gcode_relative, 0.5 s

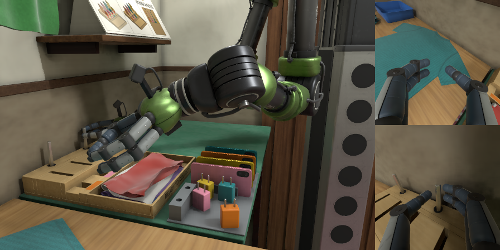R 664 69 98, 92 35 -16, 35 -94 0, 21, tips 0 -20 146, 12 18 147, -12 18 147. L 427 517 200, 73 47 -50, 54 -84 0, 30, tips 0 24 146, 12 -23 147, -12 -23 147. Base. Camera 251 914 350, 10 -96 -25, -99 -11 -1

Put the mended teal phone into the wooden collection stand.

T1 G91 G1 X-28.5 Y-10.6 Z5.4 A0.1 B-0.4 C0.0 S20.9
T2 G91 G1 X5.8 Y-7.6 Z-0.9 A0.6 B-0.5 C-1.8 S29.9
